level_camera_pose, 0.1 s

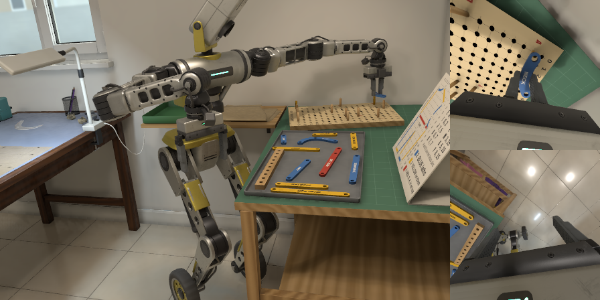R -89 401 1031, 0 100 0, -83 0 -56, 110. L 642 474 1883, 0 100 -1, 99 0 15, 21. Base. Camera 564, -3 34 94, 100 9 0
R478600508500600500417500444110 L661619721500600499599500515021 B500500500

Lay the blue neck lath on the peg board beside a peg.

L661620721500600500599500516000
